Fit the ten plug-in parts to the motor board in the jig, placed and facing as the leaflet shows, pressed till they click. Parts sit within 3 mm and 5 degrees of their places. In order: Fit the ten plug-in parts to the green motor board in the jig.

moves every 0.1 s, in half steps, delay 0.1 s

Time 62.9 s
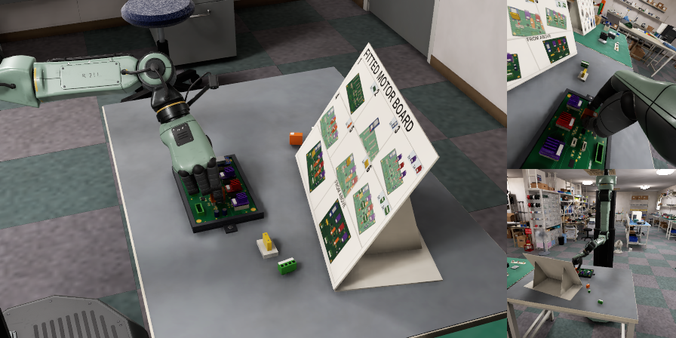C535 R474697508525597502524496403002t520542648i521572650m508554576r486552567e363636528

R506448511500502500500t500500499
R524440537499506504500t500495500i499504499m500500501r500500501
R542450562501512508500t500492501i499506500m500500502r500498505
R557464581500514510500t500493501m500499508r500499506
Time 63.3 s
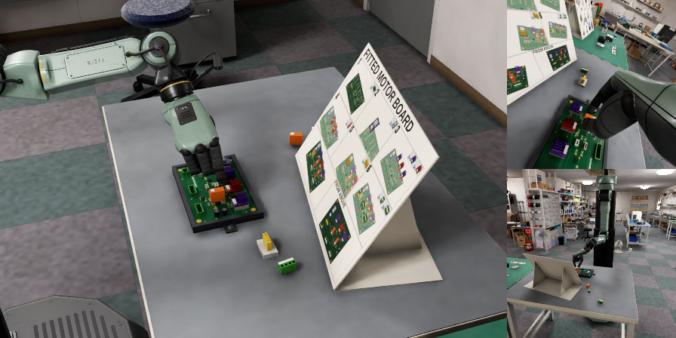C535 R477687513523597501521496402006t520539648i521575650m508554576r486552568e366636528

R564476588500516512500m500499505r500499506
R565478593502516513500t500498500m500499509r500499506
R565478593502516513500r500498505
R561478590502516513500m499500506r500498504
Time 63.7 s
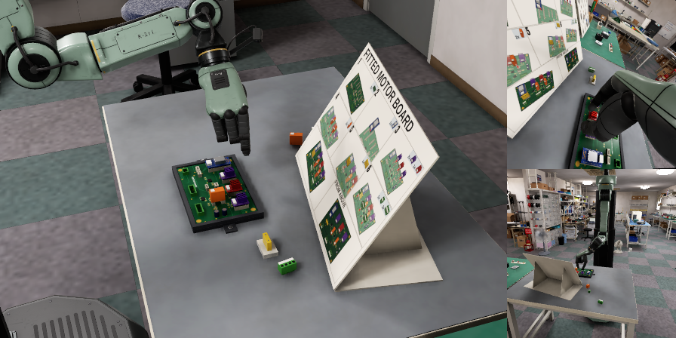C535 R490681532516599499509497400012t520534648i520579650m508552585r486550576e389634535

R560480588502516513500
R556480583502514511500
R555482579505512509500r500500501
R548484572505512509500
